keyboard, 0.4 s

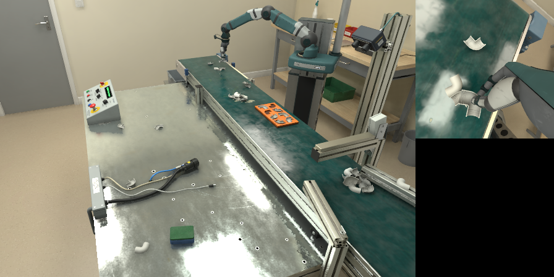R 121 804 2450, 4 80 -60, -6 60 80, 0, tips 22 34 125, 20 49 122, 5 40 64. Base. Camera 1774, 0 53 85, 100 0 0

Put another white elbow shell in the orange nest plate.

> d11 s45 q3 j1
